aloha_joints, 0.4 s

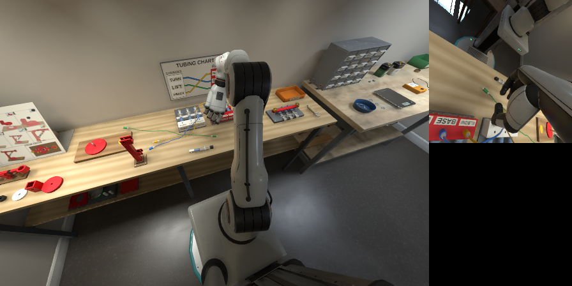R joints 18 35 79 -21 113 140, 601 -108 982, 27 18 -94, -90 39 -18, 13, tips 25 42 155, 25 91 157, 9 62 105, -14 57 94, -30 55 85. Torso joints 532. Base. Camera 10 128 1589, 55 -22 -81, -37 -93 0
[0.306, 0.609, 1.376, -0.371, 1.965, 2.435, 0.09, 0.025, 0.042, 0.155, 0.025, 0.091, 0.157, 0.009, 0.062, 0.105, -0.014, 0.057, 0.094, -0.030, 0.055, 0.085, 0.532, 0.000, 0.000, 0.000]

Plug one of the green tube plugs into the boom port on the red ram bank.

[0.130, 0.649, 1.359, -0.602, 2.021, 2.572, 0.09, 0.025, 0.042, 0.155, 0.025, 0.091, 0.157, 0.009, 0.062, 0.105, -0.014, 0.057, 0.094, -0.030, 0.055, 0.084, 0.531, 0.000, 0.000, 0.000]
